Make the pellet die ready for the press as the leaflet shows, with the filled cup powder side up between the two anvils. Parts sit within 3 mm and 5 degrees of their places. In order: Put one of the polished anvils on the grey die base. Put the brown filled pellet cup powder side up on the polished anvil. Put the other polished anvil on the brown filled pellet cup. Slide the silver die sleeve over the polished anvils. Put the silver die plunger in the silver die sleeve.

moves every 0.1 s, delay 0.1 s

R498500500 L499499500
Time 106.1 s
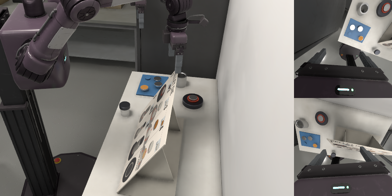C537 R524630471500600500511500401110e452565445 L492635575500600500511500401110e421563604

B502496500
B506485500
R500500497 B512471500
B518459500
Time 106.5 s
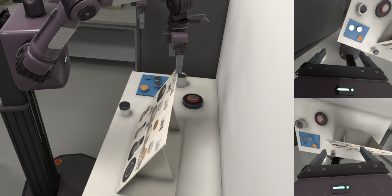C537 R525629469500600499511499401110e453565443 L493635573500600499511499401110e422563601

B521451499
L501500495 B522448499
B521452500
B517460500
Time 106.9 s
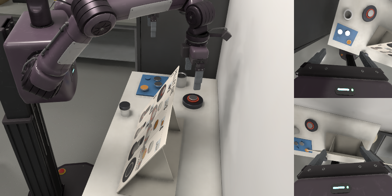C537 R538631445500600500511501401110e464566424 L507635549500600500511500401110e434563582

B512471500
R495497506 B506485500
hold
hold
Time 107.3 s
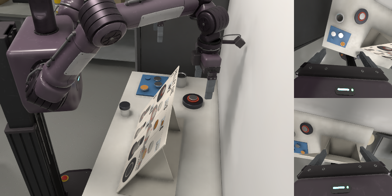C537 R543630436500600500511500401110e471565411 L512635539500600500511500401110e440563570

hold
hold
hold
hold
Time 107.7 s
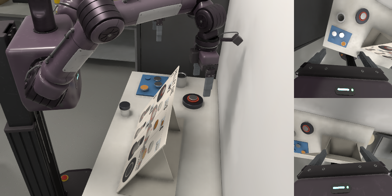C537 R543630438500600500511500401110e471565412 L511635541500600500511500401110e440563570

hold
hold
L498501501500500500460
L499507503500503500460
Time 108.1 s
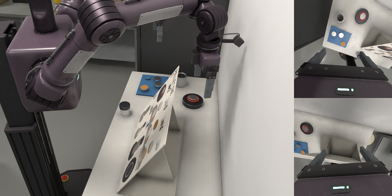C537 R543630437500600500511500401110e471565411 L511635541500600500511500401110e440563570

L500516505500506500460
L500530510500511500500
L500542514500515500500
L501548516500517499460e512523521
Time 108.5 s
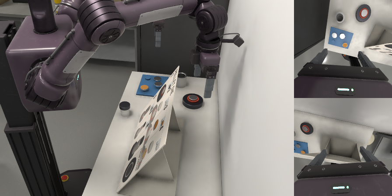C537 R543630437500600500511500401110e471565411 L512648545499600500495500400086e442568575

L501549517500518499468e513525520
L500549517500519500500e514529521
L500549517500519500500e515534521
L501550516500518499500e514535519
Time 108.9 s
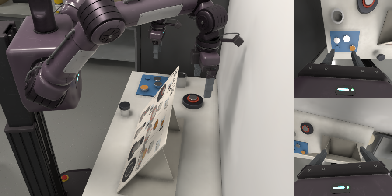C537 R543630437500600500511500401110e471565411 L513667552499600500470500405054e446577583

L501549516500518499500e512537518
L500547516500517500500e512536514
L500545514500516500500e510534511
L500534509500513499500e507527508
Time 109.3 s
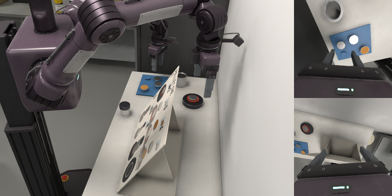C537 R543630437500600500511500401110e471565411 L513689559499600500446499416054e451592591

L499522504500508499500e505520505
L499509500500504499500e504511501
hold
hold
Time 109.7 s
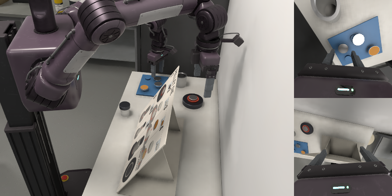C537 R543630437500600500511500401110e471565411 L514698561500600500437500422054e452601594

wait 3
L499499499
hold
hold
L499512498
L500523498500500500477
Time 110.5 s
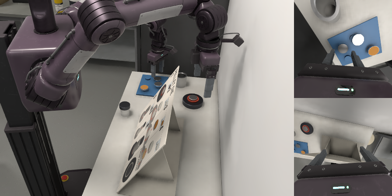C537 R543630437500600500511500401110e471565411 L514698560500600500437500422054e452601594

L500520499
L500508499
L499501499
hold
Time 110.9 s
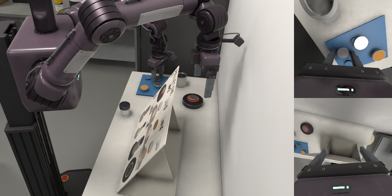C537 R543630437500600500511500401110e471565411 L514705560500600500437500422043e454604593

hold
hold
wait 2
L499491499
L500481498
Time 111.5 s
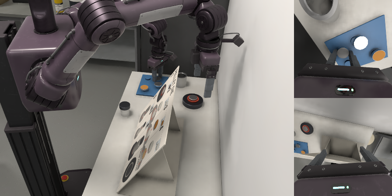C537 R543630437500600500511500401110e471565411 L514705560500600500437500422038e454604593

L504468494500501500500
L509460487500502500500
L519466476501503500500
L528480466501503500500
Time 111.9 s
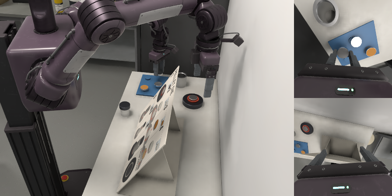C537 R543630438500600500511500401110e471565411 L516693558500600499436500423038e454600592

L533494460500503501500
L535501458500503500500
L534504458500503499500
L534504458500502499500
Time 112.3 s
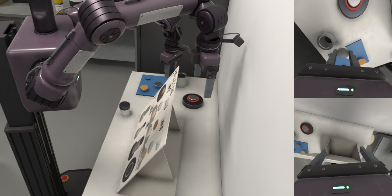C537 R543630437500600500511500401110e471565411 L532689539499600500432500427038e472599573

L534504459500502499500e530508447
L533505460500503499500e526509443
L531505464500503499500
L526505469500502499500
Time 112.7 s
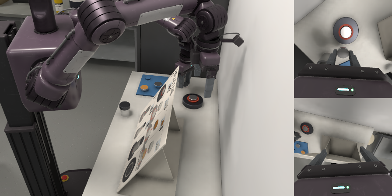C537 R543630437500600500511500401110e471565411 L547692521499600500429500429038e483603550

L515508481500502499500
L505511493
L500507500
hold
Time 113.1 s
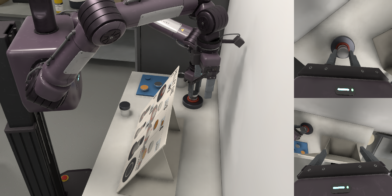C537 R543630437500600500511500401110e471565411 L554696514500600500428500431038e485607541

L498499501
hold
L498500500
L498503500
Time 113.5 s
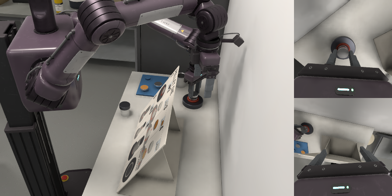C537 R543630437500600500511500401110e471565411 L554696514500600500428500431038e485607541

L497506501
L497506501
L498505501500500500516
hold
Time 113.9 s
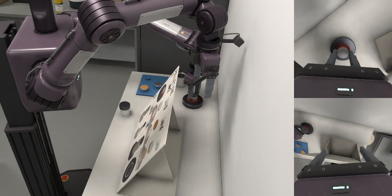C537 R543630437500600500511500401110e471565411 L554698514500600500428500431038e485609541

hold
hold
hold
hold
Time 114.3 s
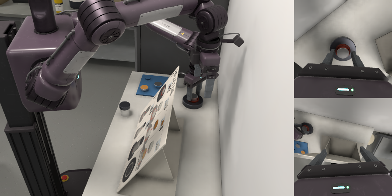C537 R543630437500600500511500401110e471565411 L554699514500600500428500431054e485609541

hold
hold
L497500502
hold
L497499501
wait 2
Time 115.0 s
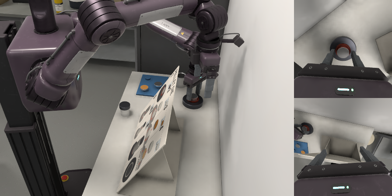C537 R543630437500600500511500401110e471565411 L553699514500600500428500431054e485609541

L498492501
L496484502
L487482505
L477485510
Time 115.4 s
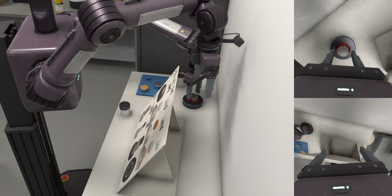C537 R543630437500600500511500401110e471565411 L553696514500600500428500431054e485607542

L464491515
L454497519e483488546
L450499521
L450500520
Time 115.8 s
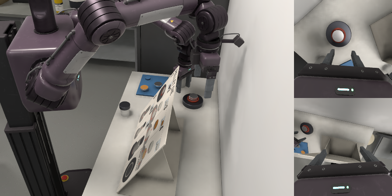C537 R543630437500600500511500401110e471565411 L539692520501600500428501431054e479600560

L450500520
L450500520
L450500520e472498533
L451500520
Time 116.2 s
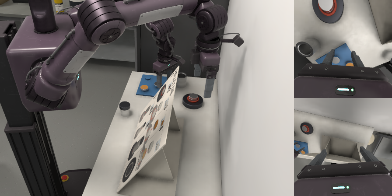C537 R543630437500600500511500401110e471565411 L518692529501600500428501431054e467599579

L456501517
L464503514500500501500
L478507509
L490510504
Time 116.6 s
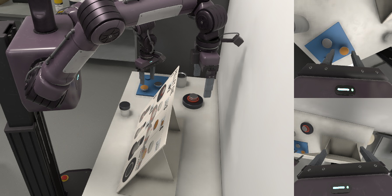C537 R543630437500600500511500401110e471565411 L498693537501600500428501431054e454601593

L497507500
L499502499
hold
hold
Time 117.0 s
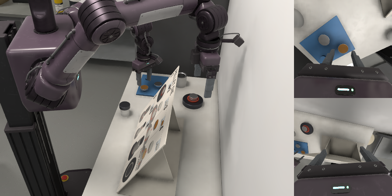C537 R543630437500600500511500401110e471565411 L497696538500600500428500431054e454602593

hold
hold
L500499499
L501499498
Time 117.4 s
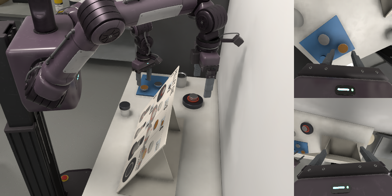C537 R543630437500600500511500401110e471565411 L497696538500600500428500431054e454602593

hold
hold
hold
L499513499
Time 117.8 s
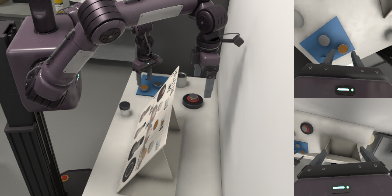C537 R543630437500600500511500401110e471565411 L497695538500600500428500431054e454602593

L499525499500500500480
L499520500e507506497
L499508500
hold
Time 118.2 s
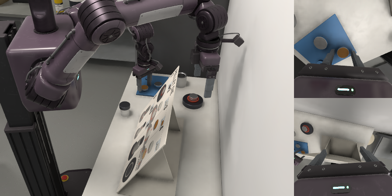C537 R543630437500600500511500401110e471565411 L497703538500600500428500431054e457605592

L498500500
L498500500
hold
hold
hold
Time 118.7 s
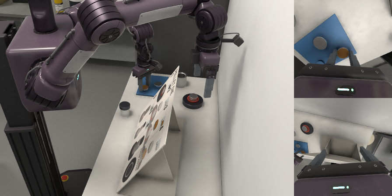C537 R543630437500600500511500401110e471565411 L497703538500600500428500431038e456605592

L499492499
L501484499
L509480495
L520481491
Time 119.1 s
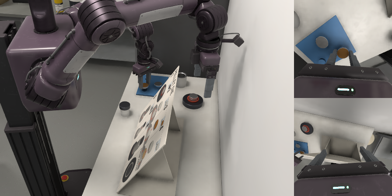C537 R543630437500600500511500401110e471565411 L498699537500600500428500431038e456604592

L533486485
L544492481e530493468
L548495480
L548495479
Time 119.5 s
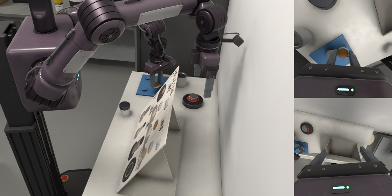C537 R543630437500600500511500401110e471565411 L517694530499600500428499431034e468600579

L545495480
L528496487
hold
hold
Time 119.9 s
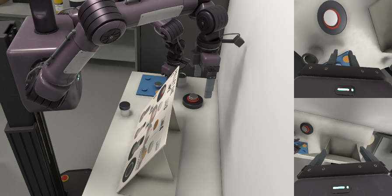C537 R543630437500600500511500401110e471565411 L530693523499600500428500431034e475600569

L490500504500500500520
L481501508500500500500
L470503513
L465504515
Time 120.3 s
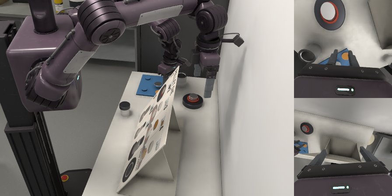C537 R543630437500600500511500401110e471565411 L522694527499600500428500431035e471601575

L473508511500500499500
L486512505
L495509501
hold
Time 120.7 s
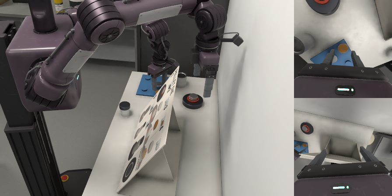C537 R543630437500600500511500401110e471565411 L515697530500600500428500431054e467602581

hold
hold
hold
hold
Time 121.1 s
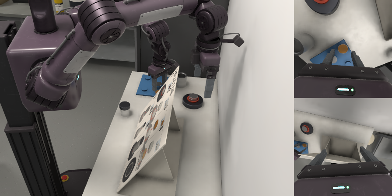C537 R543630437500600500511500401110e471565411 L515698530500600500428500431054e467603581

L499499501
hold
hold
hold
L499513499
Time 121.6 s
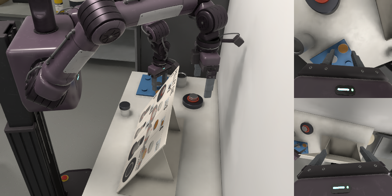C537 R543630437500600500511500401110e471565411 L515697530500600500428500431054e467603581

L500525498500500500480e509510493
L500520498
L500508499
hold
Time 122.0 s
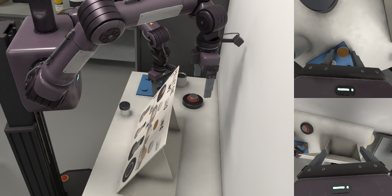C537 R543630437500600500511500401110e471565411 L515705530500600500428500431054e469605580

hold
L499499500
hold
hold
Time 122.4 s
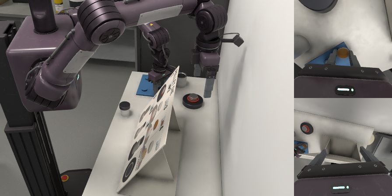C537 R543630437500600500511500401110e471565411 L515705530500600500428500431038e469606580

hold
hold
L499490499
L501482498
L511479495
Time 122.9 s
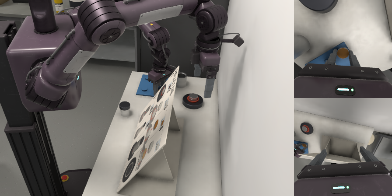C537 R543630437500600500511500401110e471565411 L515703530500600500428500431038e469604580

L523480490
L538483484
L547488480
L550490478e525500450
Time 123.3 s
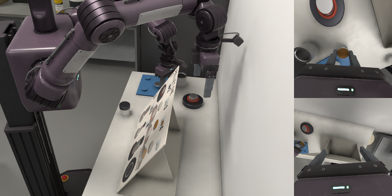C537 R543630437500600500511500401110e471565411 L528695525500600500428500431038e476602568

L549490479e522502446
L543491482e519507445
L535494485e514510448
L523501491e509513463
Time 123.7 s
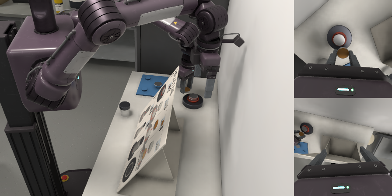C537 R543630437500600500511500401110e471565411 L547692516499600500428499431038e483603550

L510508497
L501507500
hold
hold
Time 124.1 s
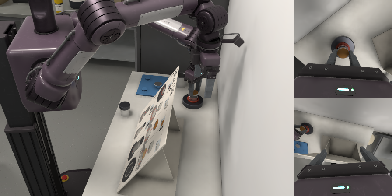C537 R543630437500600500511500401110e471565411 L554694513500600500427500431038e485607541

L498499501
hold
L498500501
L498503501
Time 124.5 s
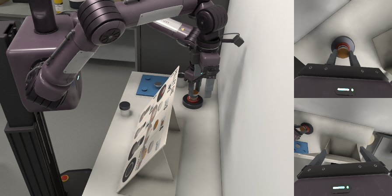C537 R543630437500600500511500401110e471565411 L554694514500600500428500431038e485607541

L498506502
L498507502
L498505501500500500516
hold
